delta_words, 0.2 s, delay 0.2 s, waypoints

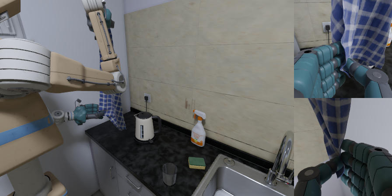R -254 -130 922, -16 15 98, -97 -20 -13, 0, tips 0 -12 179, 43 5 183, 14 5 183, -14 5 183, -43 5 183. L -358 445 944, 80 17 57, 58 1 -81, 0, tips 0 13 180, 43 -6 183, 14 -6 183, -14 -6 183, -43 -5 183. Camera 1515, -1 34 94, 100 3 0

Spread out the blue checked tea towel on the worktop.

R right 90 down 45 near 65 tipnear 8 cw 13 tipleft 20 open 1t500525486i500489495m500489495r500489494l500489495 L left 13 up 48 away 34 tipaway 8 ccw 1 tipleft 16t500472485i500512494m500512494r500512494l500512494
